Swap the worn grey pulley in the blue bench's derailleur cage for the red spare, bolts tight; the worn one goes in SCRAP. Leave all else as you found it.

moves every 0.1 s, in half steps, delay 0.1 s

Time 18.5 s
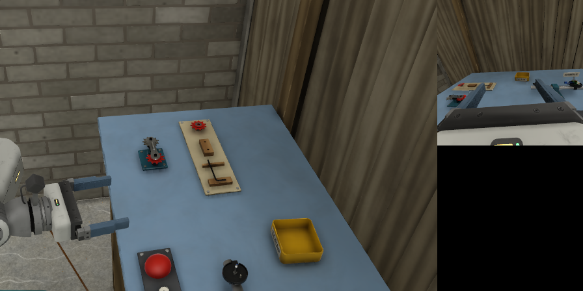C538 R471677428590508544544502410110e399584424

hold
R500498500
Re494502506
Re489504512
Re483508518
Re479510523
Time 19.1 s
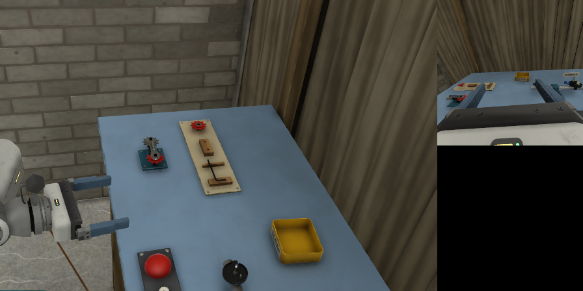C538 R471677428590508544544502410110e398585426

R500498500e475514528
Re471516533
Re469520537
R500496500e468524538
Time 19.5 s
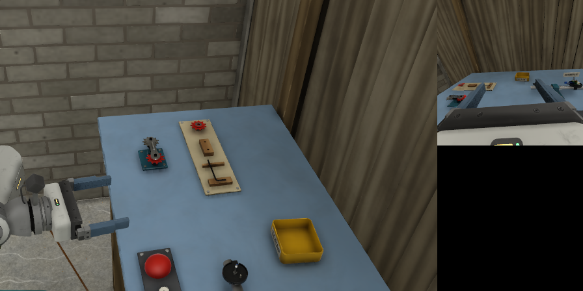C538 R471677428590508544544502410110e394587431

Re468526538
Re468528538
Re469530537
R498500501e471532536
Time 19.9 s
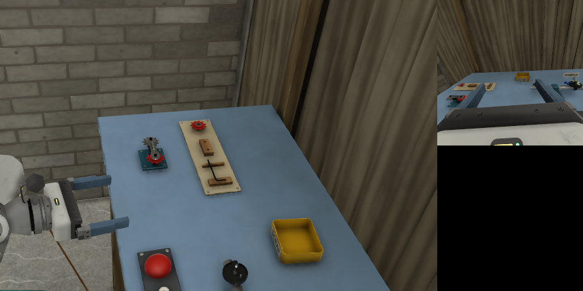C538 R471677428590508544544502410110e387593439

Re470532534
Re471534533
Re473536532
Re477532527
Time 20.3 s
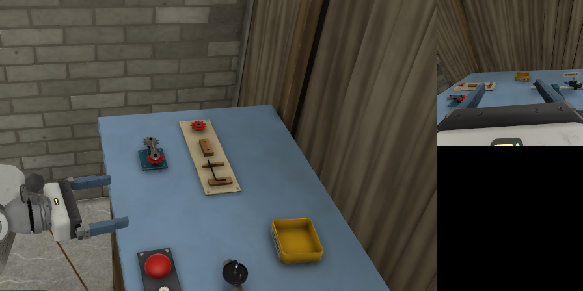C538 R471677428590508544544502410110e381599446

Re483526521
R500500500e488520515
Re492516510
R500502500
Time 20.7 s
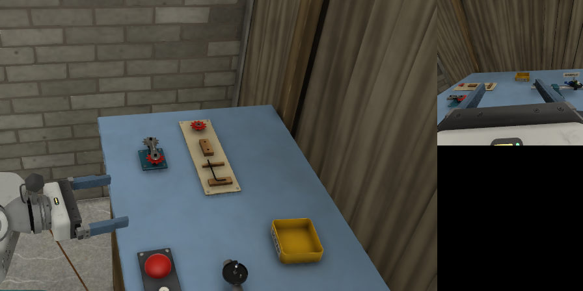C538 R471677428590508544544502410110e377605451

hold
hold
R502502511495500503460
R503504527487498506460
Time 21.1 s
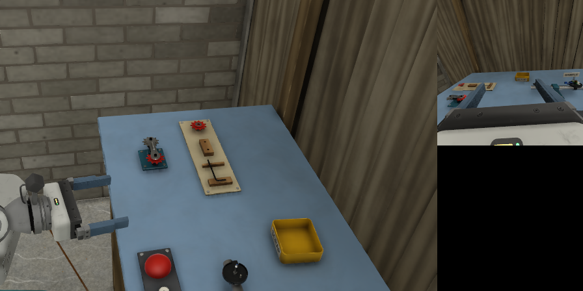C538 R471677428590508544544502410110e376606452

R505506552476496511460
R507510572467496515460
R507512591457492521460
R505514602452488525460
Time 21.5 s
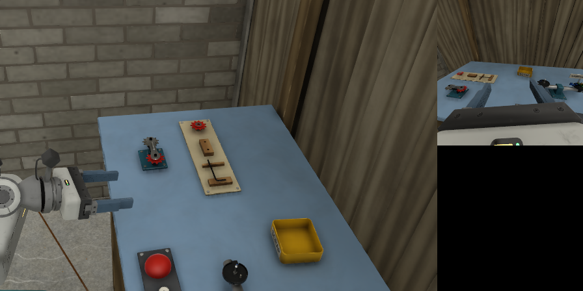C538 R472679440587524543546489412080e369605460

R507514605450486526460
R505512599452486525464
R504506564468490516500
hold
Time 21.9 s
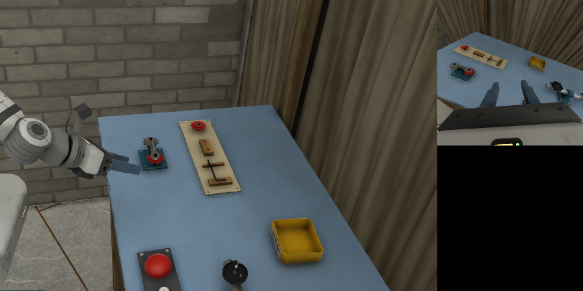C538 R474681460576553537558469425044e352607466

R501502502
hold
hold
R507500510497498502500
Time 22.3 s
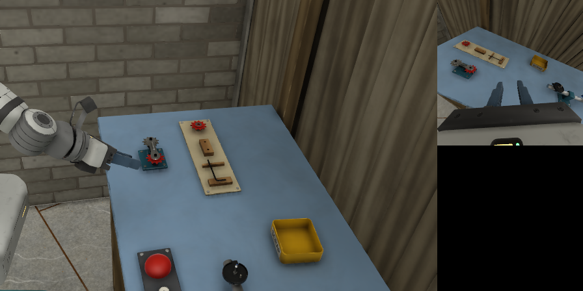C538 R474682461575555536559468426031e350607465

R517502522490494507500
R530506542482490512500
R544508560475486516500
R553508580470482520500
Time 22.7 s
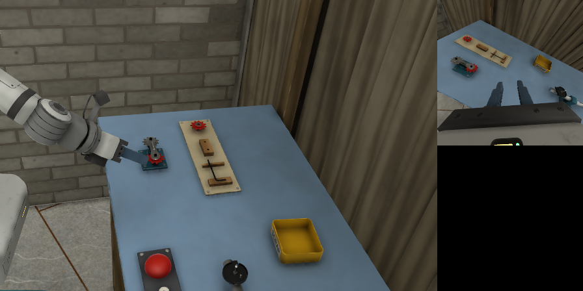C538 R478683467570563535565465432031e353607463

R555508591465478523500
R539510599463474527500
R518510601462472530500
R492510604462468532500
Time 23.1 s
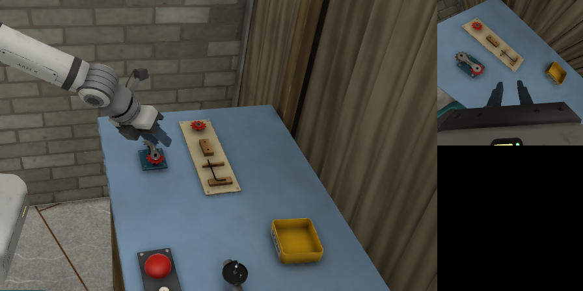C538 R488684487552581527581464454031e368605459

R474510606461466535500
R462508609465462537500
R458508607469462540500
R459506598475464538500
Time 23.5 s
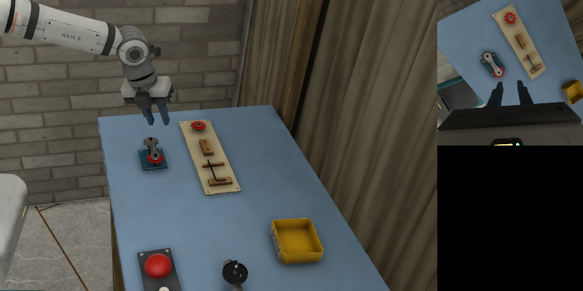C538 R482686509524596512596478484031e383606464

R464506584480468535500
R475502560486476526500
R484502537492484517500
R492500517
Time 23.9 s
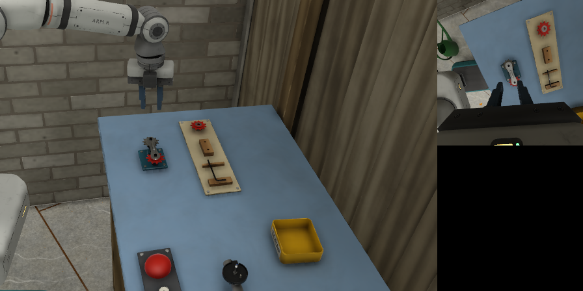C538 R476687524502600500600498506031e396610475

hold
R500500500
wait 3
R500496500
R500494500
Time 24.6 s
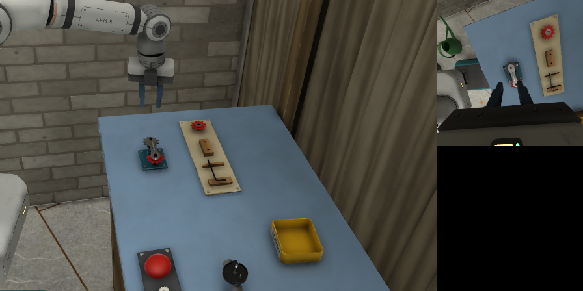C538 R475687526500600500600500508031e398611477

R500492500
R500492500
R500496500500504500500
R499512503500512500500
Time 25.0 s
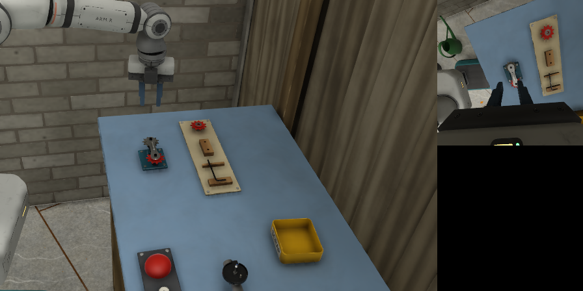C538 R475686526500600500600500508031e398611477

R501532504500524500481
R502560506500538500500
R502580506500548500500
R503590508500552500500
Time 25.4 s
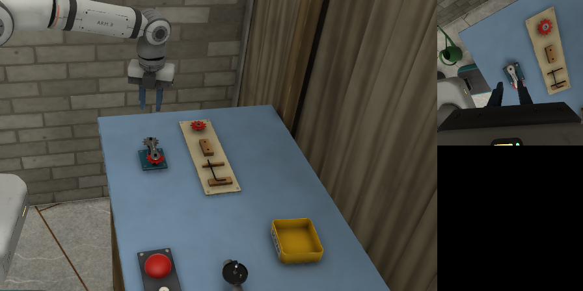C538 R476692526500600500600500491026e399612478

R503586508500550500500
R502570506500540500500
R501550504502528499500
R499528503502514499500
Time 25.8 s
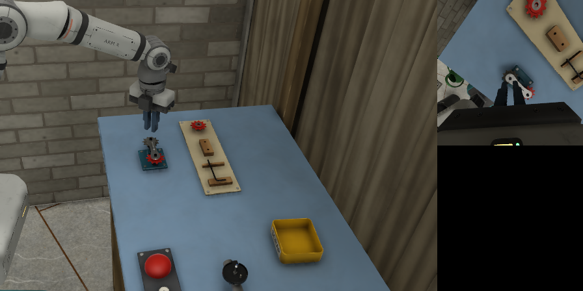C538 R476709528499600500591500458012e404614481

R500514500
hold
R500500500500500500500
hold
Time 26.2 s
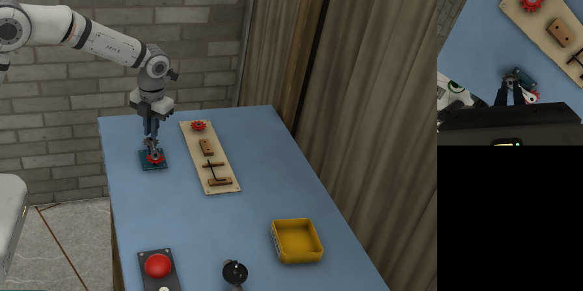C538 R476714528500600501588500453012e405615482

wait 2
R500502500
R499508498
R499512498
R502514499
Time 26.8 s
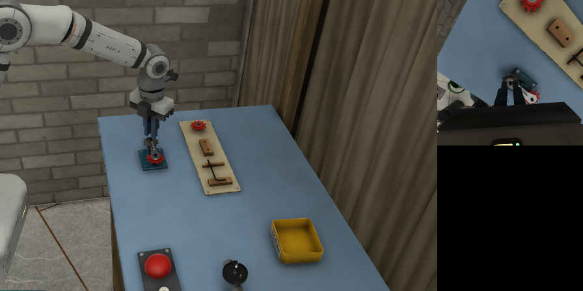C538 R476714528500600501588500453012e406615482

R502512499
R500508500
hold
R498502501
